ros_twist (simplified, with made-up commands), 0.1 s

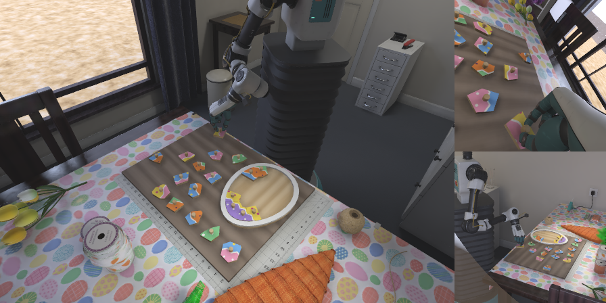R 234 -402 84, 0 0 -100, 2 -100 0, 2, tips 15 34 125, 16 58 126, 6 44 70, -10 40 62, -21 39 56. Base. Camera 1073 -476 723, -73 9 -67, 12 99 0

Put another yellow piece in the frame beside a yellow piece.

twist: {linear: {x: 0.244, y: 0.067, z: 0.017}, angular: {x: 0.01, y: -0.02, z: 0.52}}
gripper: {position: 0.000}
thumb: {thumb_x: 0.000, thumb_y: 0.000, thumb_z: 0.000}
index: {index_x: 0.000, index_y: 0.000, index_z: 0.000}
middle: {middle_x: 0.000, middle_y: 0.000, middle_z: 0.000}
ring: {ring_x: 0.000, ring_y: 0.000, ring_z: 0.000}
little: {little_x: 0.000, little_y: 0.000, little_z: 0.000}
cmd_vel: {linear: {x: 0.000, y: 0.000}, angular: {z: 0.00}}
